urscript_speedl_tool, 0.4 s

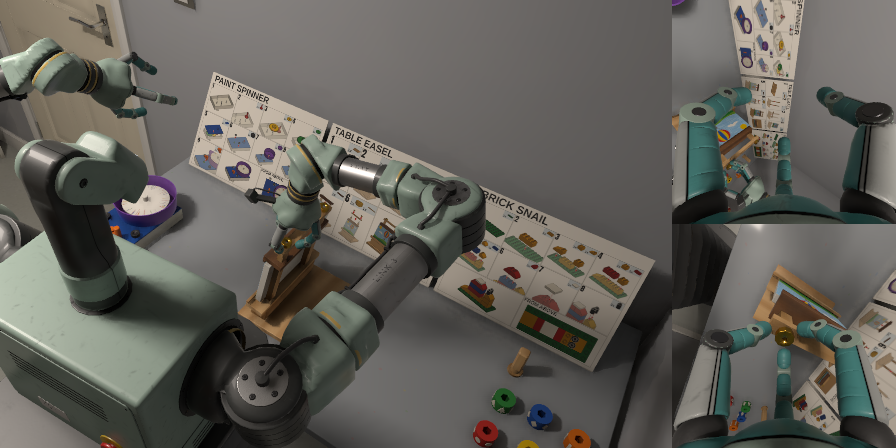R -46 828 793, -18 98 12, 54 0 84, 34, tips 0 -25 147, 22 13 147, -22 13 146. L -334 627 1000, 50 58 65, -19 -66 73, 82, tips 0 49 147, 42 -24 147, -42 -24 147. Camera 1129, 5 70 71, 100 -7 0

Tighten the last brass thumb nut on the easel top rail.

speedl(in_tool([0.002, -0.002, 0.000, 0.00, 0.02, -1.72]), a=5) # right
rq_move(193) # right
set_thumb([0.000, 0.000, 0.000]) # right
set_index([0.000, 0.000, 0.000]) # right
set_middle([0.000, 0.000, 0.000]) # right
speedl(in_tool([0.000, 0.000, 0.000, 0.00, 0.00, 0.00]), a=5) # left
rq_move(108) # left
set_thumb([0.000, 0.000, 0.000]) # left
set_index([0.000, 0.000, 0.000]) # left
set_middle([0.000, 0.000, 0.000]) # left
